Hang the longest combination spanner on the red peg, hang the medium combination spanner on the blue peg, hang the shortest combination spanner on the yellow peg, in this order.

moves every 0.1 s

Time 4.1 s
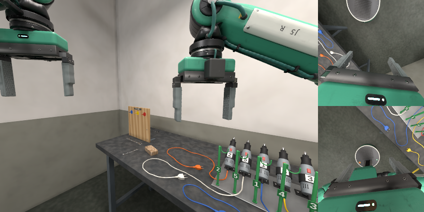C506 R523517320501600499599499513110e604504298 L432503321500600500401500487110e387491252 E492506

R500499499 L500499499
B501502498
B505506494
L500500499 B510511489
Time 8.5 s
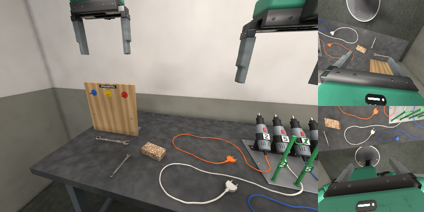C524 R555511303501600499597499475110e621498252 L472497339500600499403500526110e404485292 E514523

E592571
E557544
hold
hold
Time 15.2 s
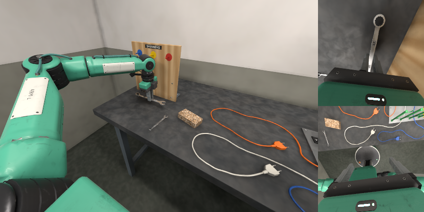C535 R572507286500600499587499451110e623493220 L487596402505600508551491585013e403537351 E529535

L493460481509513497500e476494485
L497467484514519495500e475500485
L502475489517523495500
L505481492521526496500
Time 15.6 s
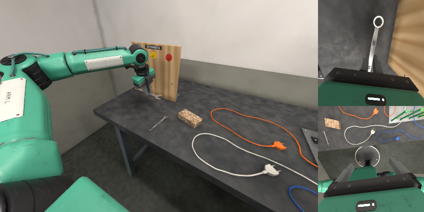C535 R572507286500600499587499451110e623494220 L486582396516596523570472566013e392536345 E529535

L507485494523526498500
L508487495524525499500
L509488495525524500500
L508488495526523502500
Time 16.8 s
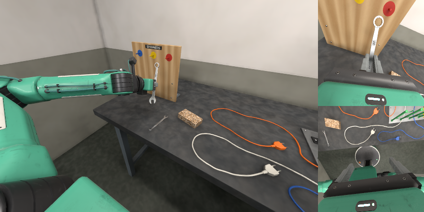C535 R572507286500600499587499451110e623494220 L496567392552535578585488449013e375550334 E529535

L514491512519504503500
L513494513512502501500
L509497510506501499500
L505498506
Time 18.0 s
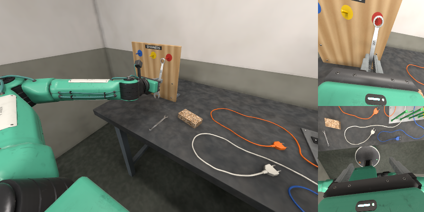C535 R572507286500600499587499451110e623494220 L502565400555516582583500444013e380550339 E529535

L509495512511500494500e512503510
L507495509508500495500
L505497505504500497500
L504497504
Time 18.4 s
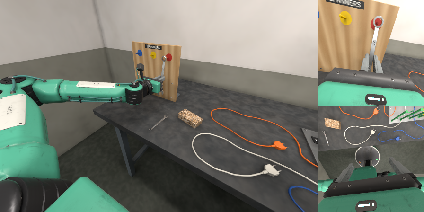C535 R572507286500600499587499451110e623494220 L505564404556503583583500444013e383551342 E529535

L504498504501500499500
L505499505
L505500507502500500500
L506499508502500500500
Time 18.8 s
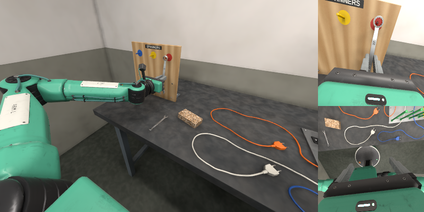C535 R572507286500600499587499451110e623494220 L507564407556502583583500444013e385551344 E529535

L507500508501500499500
L506501508501500499500
L505502506
L504503504501500499500
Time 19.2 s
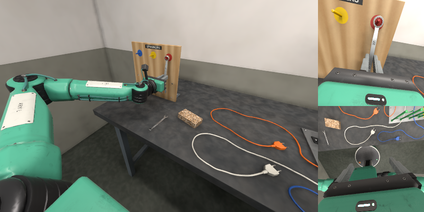C535 R572507286500600499587499451110e623494220 L510565411556500583583500444013e388551346 E529535

L502501502
L501499500501500500500
hold
hold
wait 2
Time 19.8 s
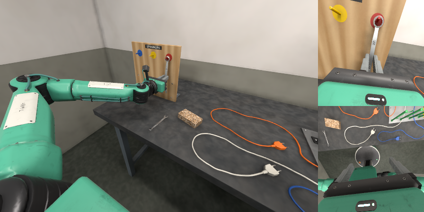C535 R572507286500600499587499451110e623494220 L510565412556499583583500444013e389552346 E529535

L500499499500500500533
hold
hold
hold
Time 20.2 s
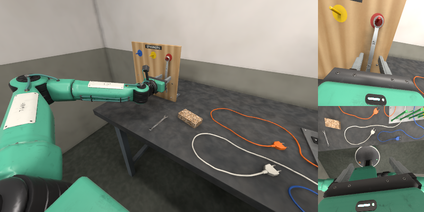C535 R572507286500600499587499451110e623494220 L510565412556499583583500444046e389552347 E529535

L498499495
L493499488
L487498478
L481497469499500500500e479502484
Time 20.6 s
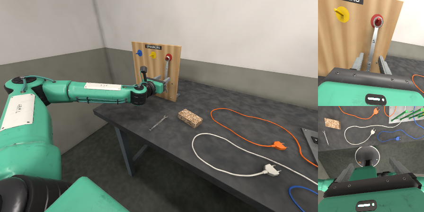C535 R572507286500600499587499451110e623494220 L508565407556499583583500444046e386553344 E529535

L477494464497500502500e475501479
L476490462494500504500e474500476
L477487465492500505500
L480486469491500506500
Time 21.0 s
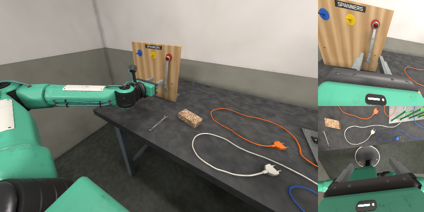C535 R572507286500600499587499451110e623494220 L498562393556508583583500444046e375553334 E529535

L485487475491500506500
L490490481493500505500
L494494488
L498497494499500501500
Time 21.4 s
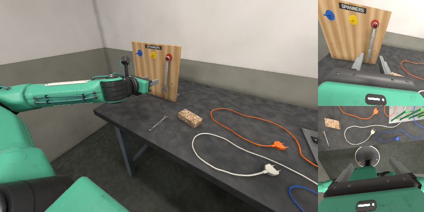C535 R572507286500600499587499451110e623494220 L492558385555519581583500444046e370554329 E529535

hold
hold
hold
hold
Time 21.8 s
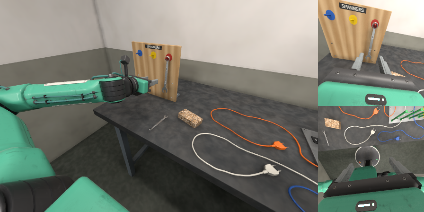C535 R572507286500600499587499451110e623494220 L492558384555520581583500444046e370554329 E529535

hold
hold
R500497499e500497501 L500496499e501495501
R500492499e500493501 L500491499e501491501
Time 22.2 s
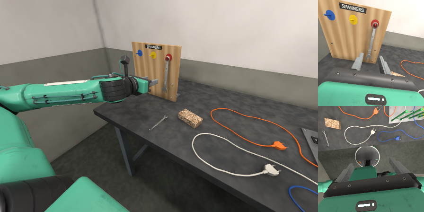C535 R572507286500600499587499451110e623494220 L492558385555520581583500444046e370554329 E529535

R500487498e501488501 L501486499e501486501
R501483498e501484501 L501482499e501482501
R501479498e500480501 L500478499e501479501
R501474498e499478502 L500474498e501478501
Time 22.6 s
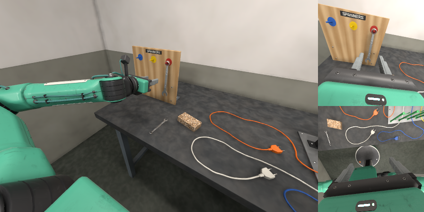C535 R572507286500600499587499451110e623494220 L492558385555520581583500444046e370553329 E529535

R500473498e499478502 L500473498e501477501
R500475499e499478502 L500475498e501477501
R500478499e500479501 L500477499e501478501
R500478498e500479501 L500478499e501478501
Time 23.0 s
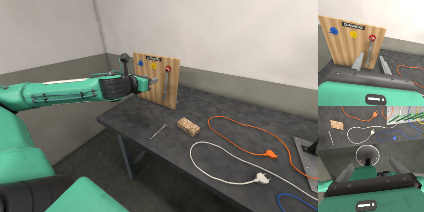C535 R572505286500600499587499451110e622493220 L492557385555520581583500444046e370553329 E529535

R500478498e500479501 L500477499e501478501
R500479498e501480501 L500478498e501478501
R501478498e500479501 L500477498e501478501
R501479498e500480501 L501478499e501478501
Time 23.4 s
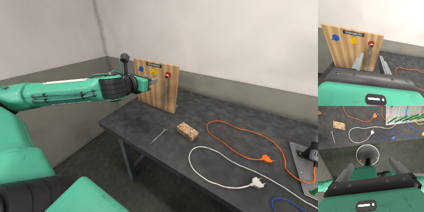C535 R572505286500600499587499451110e622493220 L492557384555520581583500444046e370553329 E529535

R500480498e500481501 L501479499e501479501
R500481499e500481502 L500480498e501480501
R500480499e501480502 L500479498e501480501
R500479498e501479501 L500478499e501478501
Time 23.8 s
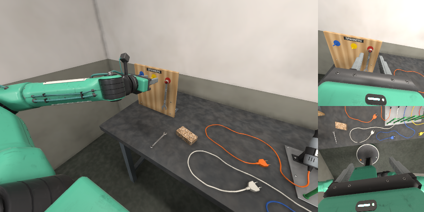C535 R572505286500600499587499451110e622493220 L492557384555520581583500444046e370553329 E529535

R501477498e500478501 L500477499e501477501
R501477498e500479501 L500477498e501478501
R500478498e500479501 L500477498e501478501
R500479498e500479501 L500478498e501478501
